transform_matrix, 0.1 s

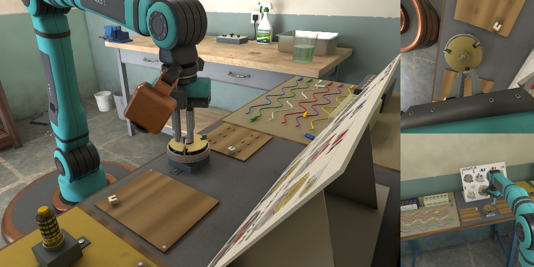R 677 -118 91, 0 0 -100, 92 40 0, 15. Camera 1003 -559 371, -49 75 -45, 85 53 -3
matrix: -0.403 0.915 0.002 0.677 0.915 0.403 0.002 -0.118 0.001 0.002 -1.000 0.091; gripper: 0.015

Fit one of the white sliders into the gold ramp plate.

matrix: -0.402 0.916 0.001 0.677 0.916 0.402 0.002 -0.118 0.001 0.002 -1.000 0.088; gripper: 0.009
